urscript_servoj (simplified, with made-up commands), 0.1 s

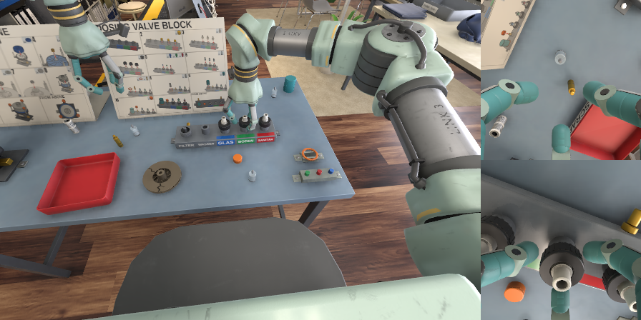R joints 99 15 -102 74 -110 100 -55, 580 -70 69, 0 0 -100, -16 -99 0, 45, tips 0 -31 146, 26 15 147, -27 15 147. L joints 115 28 -120 53 -98 109 -134, 627 298 187, 0 0 -100, -47 -88 0, 45, tips 0 31 147, 26 -16 146, -26 -15 147. Torso joints 301. Base. Head -6 52. Camera 102 -7 488, 61 -6 -79, -10 -99 0
right: servoj([1.7282, 0.2687, -1.7814, 1.2832, -1.9205, 1.7479, -0.9596])
right: rq_move(174)
right: set_thumb([0.000, -0.031, 0.146])
right: set_index([0.026, 0.015, 0.147])
right: set_middle([-0.027, 0.015, 0.147])
left: servoj([2.0078, 0.4893, -2.0902, 0.9313, -1.7030, 1.9046, -2.3306])
left: rq_move(175)
left: set_thumb([0.000, 0.031, 0.147])
left: set_index([0.026, -0.016, 0.146])
left: set_middle([-0.026, -0.015, 0.147])
set_torso([0.301])
set_base([0.000, 0.000, 0.0000])
set_head([-0.1024, 0.9082])

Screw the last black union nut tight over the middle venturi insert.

right: servoj([1.7580, 0.2627, -1.8368, 1.2844, -1.8561, 1.6988, -1.6646])
left: set_middle([-0.027, -0.014, 0.147])
set_base([0.000, 0.000, -0.0001])
set_head([-0.0998, 0.9082])
